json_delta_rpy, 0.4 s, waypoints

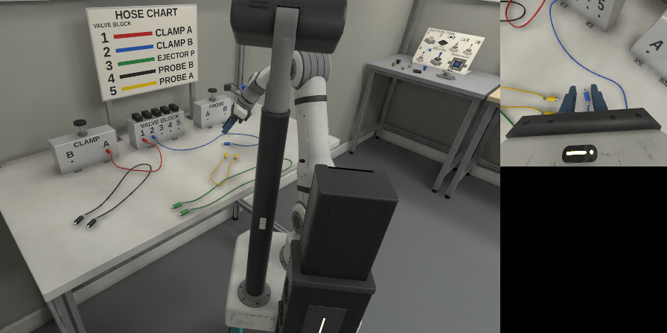R 529 318 938, -4 52 -85, 100 9 1, 28. Base. Camera -629 168 1513, 84 3 -54, 8 -99 7

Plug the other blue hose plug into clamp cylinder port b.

{"arm": {"position": {"x": 7.9, "y": -27.9, "z": -16.4}, "rotation": {"roll": -0.2, "pitch": 0.0, "yaw": 4.1}}, "base": {"forward": 0.1, "left": 0.0, "turn_left": 0.0}}
